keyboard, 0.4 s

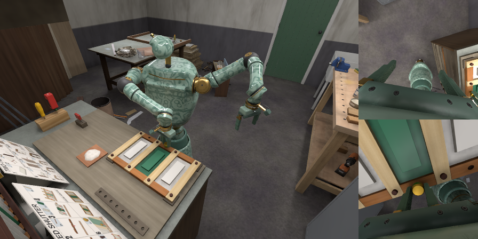R -65 756 756, 1 100 1, -75 0 67, 30. L 374 610 759, -1 100 0, -91 0 -42, 110. Base. Camera 827, 1 61 80, 100 -1 0

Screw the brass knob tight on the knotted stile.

R> z11
